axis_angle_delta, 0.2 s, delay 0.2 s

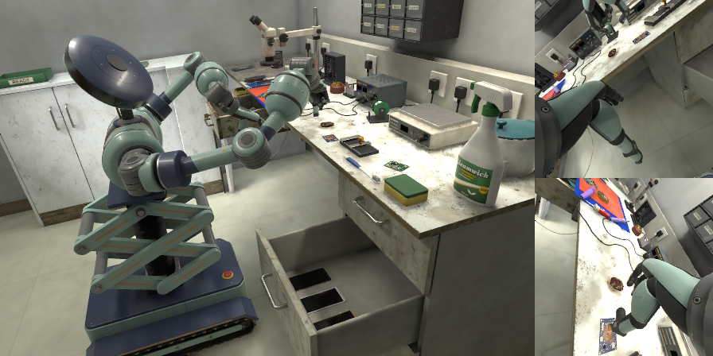R 681 -130 478, 19 -12 -97, 59 81 1, 31, tips 16 16 107, 16 79 108, 6 43 74, -10 40 66. L 452 -29 392, 0 0 -100, -100 0 0, 96, tips 15 12 123, 21 -106 124, 4 -106 125, -13 -107 122. Camera 160 -1258 910, 23 85 -48, 95 -31 -9

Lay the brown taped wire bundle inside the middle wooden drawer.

right position: 5.5 4.6 -1.7; rotation: -0.23 -0.24 0.94 6.9; gripper: 3.1; thumb: 0.0 0.0 0.0; index: 0.0 0.0 0.0; middle: 0.0 0.0 0.0; ring: 0.0 0.0 0.0
left position: 0.0 0.0 0.0
